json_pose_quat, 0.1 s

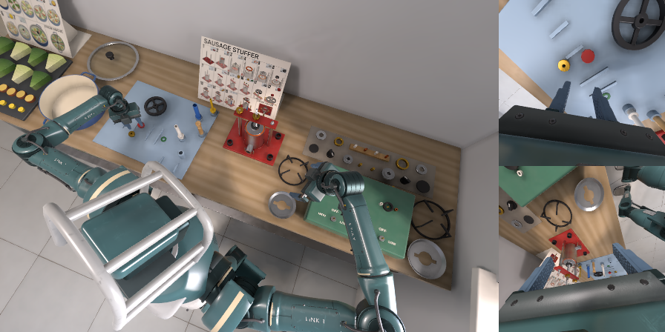R 441 -185 326, 10 41 -91, -100 2 -10, 110. L 285 568 105, 0 -1 -100, 83 -56 0, 42. Base. Camera 136 -178 1081, 29 20 -93, 61 -80 2
{"right": {"position": [0.441, -0.185, 0.326], "rotation": [0.184, -0.690, 0.691, 0.114], "gripper": 0.110}, "left": {"position": [0.285, 0.568, 0.105], "rotation": [0.003, 0.883, 0.469, -0.002], "gripper": 0.042}, "base": [0.000, 0.000, 0.000]}

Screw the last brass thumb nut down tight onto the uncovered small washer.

{"left": {"position": [0.262, 0.597, 0.080], "rotation": [0.003, 0.869, 0.495, -0.002]}}
